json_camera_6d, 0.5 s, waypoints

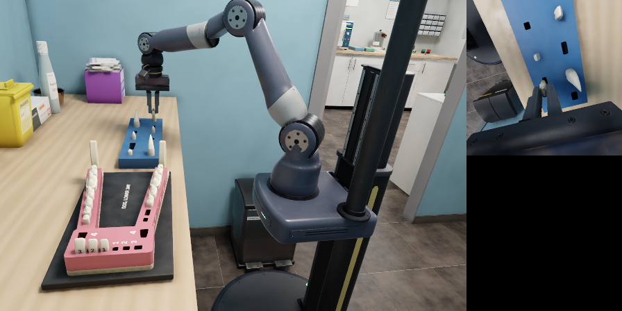R -283 -163 1137, -8 90 42, -98 1 -20, 12. Base. Camera 453, 8 -90 -42
{"arm": {"position": [-0.283, -0.163, 1.137], "rotation": [0.186, 0.432, -0.883, -0.979, 0.007, -0.202], "gripper": 0.012}, "base": [0.000, 0.000, 0.000]}

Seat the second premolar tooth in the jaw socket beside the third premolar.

{"arm": {"position": [-0.240, -0.130, 0.942], "rotation": [0.141, 0.429, -0.892, -0.987, -0.014, -0.163], "gripper": 0.000}, "base": [0.000, 0.000, 0.000]}
